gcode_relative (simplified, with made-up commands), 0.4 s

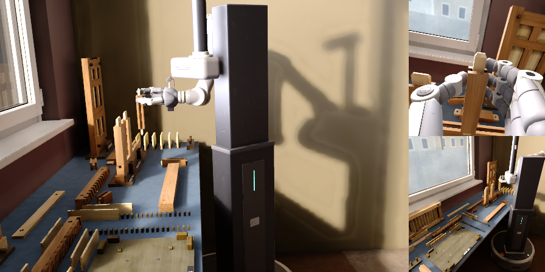R 446 172 311, 53 85 1, 84 -53 12, 27, tips 0 -26 176, 30 21 178, 0 24 179, -30 21 178. Base. Camera -1324 982 529, 82 -53 -21, -55 -83 -4

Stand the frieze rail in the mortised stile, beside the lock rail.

G91 G1 X37.7 Y24.0 Z-25.8 A0.6 B0.7 C-2.3 S12.8
